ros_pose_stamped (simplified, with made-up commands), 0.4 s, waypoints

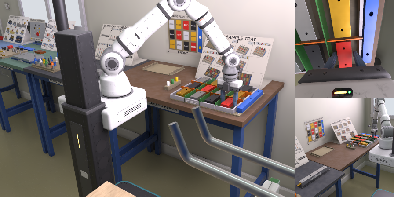R 403 -430 33, 0 0 -100, -4 -100 0, 54. Base. Camera -914 -978 673, 71 58 -40, 61 -79 -6
pose: {position: {x: 0.4029, y: -0.4303, z: 0.0333}, orientation: {x: 1.000, y: -0.018, z: 0.000, w: 0.000}}
gripper: {position: 0.0536}
base: {forward: 0.0000, left: 0.0000, turn_left: 0.000}

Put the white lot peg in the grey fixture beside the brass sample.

pose: {position: {x: 0.4034, y: -0.4233, z: 0.0664}, orientation: {x: 1.000, y: -0.018, z: 0.000, w: 0.000}}
